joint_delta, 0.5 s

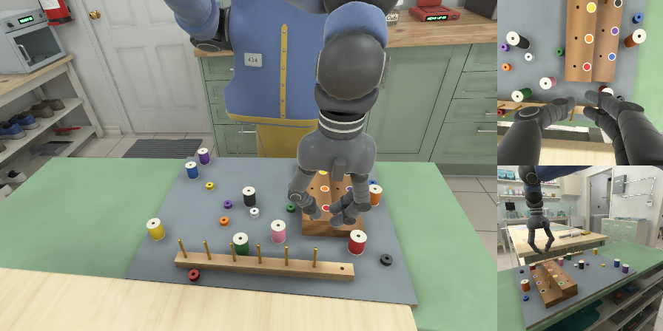R joints 125 -9 -115 83 -66 40 80, 711 258 124, -5 -4 -100, -18 98 -3, 13, tips 0 -18 177, 15 17 178, -15 17 178. Torso joints 483. Camera 1080 272 509, -73 -30 -61, -32 94 -9

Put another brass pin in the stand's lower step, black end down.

R459521477436538507449501t500500500i500500500m500500500
